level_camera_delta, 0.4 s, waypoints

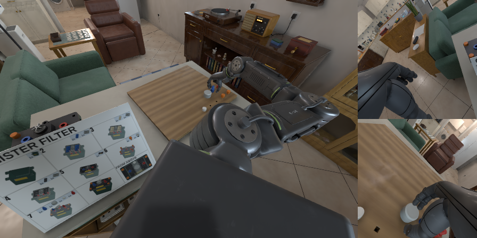R 192 468 584, -1 100 0, -63 0 78, 36, tips 12 15 104, 20 63 105, 6 63 105, -9 34 56, -18 33 49. L -523 160 -83, 0 100 0, 89 0 -45, 81, tips 13 10 103, 18 -89 104, 3 -90 105, -11 -90 102, -24 -88 86. Base. Head -63 52. Camera 1405, 0 78 62, 100 0 0

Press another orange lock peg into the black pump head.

R579515536500512499499t500500500r500500500l500500499 L500500500 B500500500 E501500
